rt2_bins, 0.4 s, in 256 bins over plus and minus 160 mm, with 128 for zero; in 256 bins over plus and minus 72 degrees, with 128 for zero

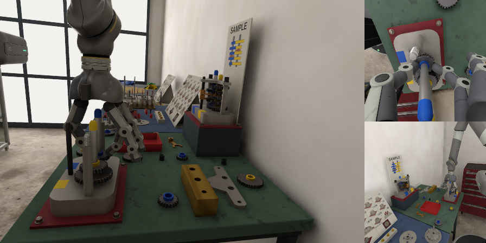R 364 -194 99, 1 -1 -100, 93 -38 1, 29, tips 0 -26 175, 30 95 177, 0 26 178, -30 94 177. Base. Camera 356 -711 300, 37 89 -25, 93 -37 8

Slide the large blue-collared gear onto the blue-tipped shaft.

0 128 128 129 128 128 128 197 128 113 131 128 148 116 128 149 135 128 149 115 128 128 128
